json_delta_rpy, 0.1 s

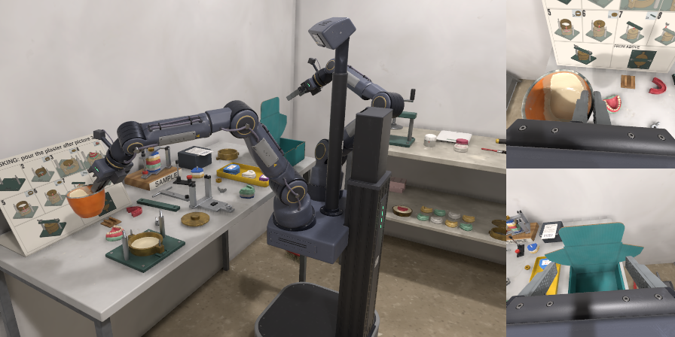R 274 -280 334, 82 0 -57, 0 -100 0, 110. L 447 680 203, 65 10 -76, 4 -99 -11, 8. Base. Camera -522 1384 677, 49 -80 -35, -85 -52 -1

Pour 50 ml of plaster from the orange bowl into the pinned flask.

{"right": {"position": {"x": 0.0, "y": -0.3, "z": -0.1}}, "left": {"position": {"x": 14.3, "y": 6.9, "z": -10.3}, "rotation": {"roll": -0.1, "pitch": -1.0, "yaw": 0.4}, "grip": 0.00}}
